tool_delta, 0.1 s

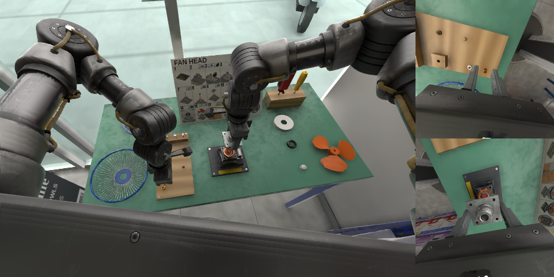R 88 515 324, 0 100 0, -15 0 99, 64. L -139 591 211, 0 100 0, 15 0 -99, 29. Camera 694, 0 85 53, 100 0 0

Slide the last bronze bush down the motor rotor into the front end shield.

R501500512500500500490 L470510521500500500500
